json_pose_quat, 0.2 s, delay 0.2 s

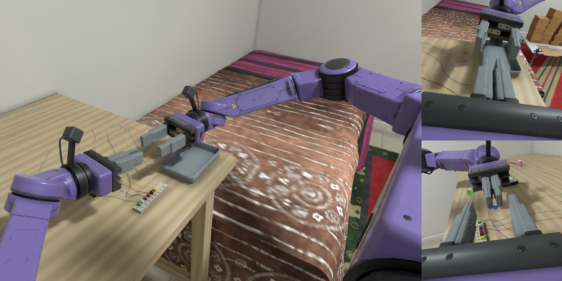R 585 0 103, 4 100 -2, 100 -4 0, 50. L 590 53 95, 2 -99 -17, -100 -2 0, 7. Camera 150 371 486, 50 -67 -54, -78 -62 5
{"right": {"position": [0.585, 0.000, 0.103], "rotation": [0.482, -0.516, -0.496, -0.506], "gripper": 0.050}, "left": {"position": [0.590, 0.053, 0.095], "rotation": [0.452, 0.548, -0.534, 0.459], "gripper": 0.007}}

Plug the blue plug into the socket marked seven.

{"right": {"position": [0.549, -0.038, 0.104], "rotation": [0.441, -0.561, -0.479, -0.511]}, "left": {"position": [0.571, 0.039, 0.073], "rotation": [0.341, 0.644, -0.580, 0.364], "gripper": 0.000}}
